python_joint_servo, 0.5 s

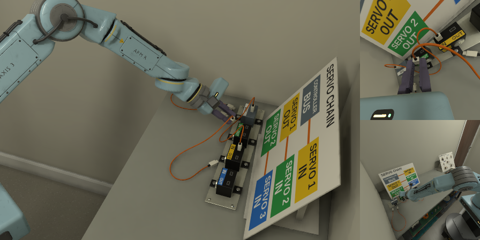R joints -7 61 -27 83 -78 25 -32, 733 -225 101, 42 -70 -58, -89 -18 -42, 12. Torso joints 542. Camera 96 -732 855, 49 54 -69, 74 -68 -1
arm.servo_j([-0.125, 1.065, -0.477, 1.444, -1.368, 0.444, -0.553])
arm.gripper.move(0.012)
torso.move(0.542)

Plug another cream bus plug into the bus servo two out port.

arm.servo_j([-0.095, 1.179, -0.496, 1.305, -1.435, 0.545, -1.034])
arm.gripper.move(0.000)
